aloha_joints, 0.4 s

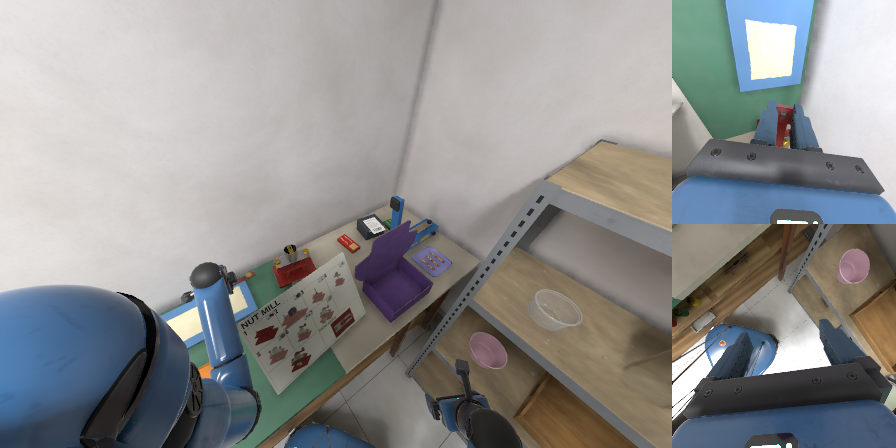R joints 0 -33 142 0 -86 156, 320 -216 1038, 41 0 -91, 38 -91 17, 94. L joints 44 3 116 1 -91 -89, 413 531 1063, 35 33 -88, 62 62 48, 22. Torso joints 832. Base. Camera 112 25 1764, 70 23 -68, 31 -95 0
[0.766, 0.053, 2.028, 0.010, -1.580, -1.549, 0.23, -0.006, -0.570, 2.484, -0.006, -1.493, 2.715, 1.00, 0.832, 0.000, 0.000, 0.000]

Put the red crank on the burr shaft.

[0.780, 0.052, 2.029, 0.023, -1.578, -1.557, 0.00, -0.022, -0.578, 2.490, -0.015, -1.489, 2.730, 1.00, 0.832, 0.039, -0.042, -0.089]
